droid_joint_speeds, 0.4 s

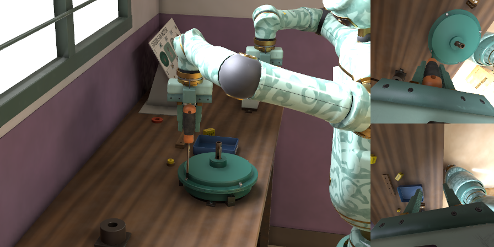R joints 117 75 -91 132 -119 120 -83, 381 -310 191, 0 0 -100, -99 -17 0, 52. L joints 123 27 -103 93 140 -104 15, 530 115 206, 1 1 -100, -99 -16 -1, 32. Torso joints 233. Base. Camera 243 1558 801, 19 -91 -37, -98 -21 1

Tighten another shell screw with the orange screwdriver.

[0.00, 0.00, 0.00, 0.00, 0.00, 0.00, 0.00, 0.52, 0.34, -0.12, -0.49, -0.01, 0.12, 0.45, 1.92, 0.79, 0.000, 0.000, 0.000, 0.000]
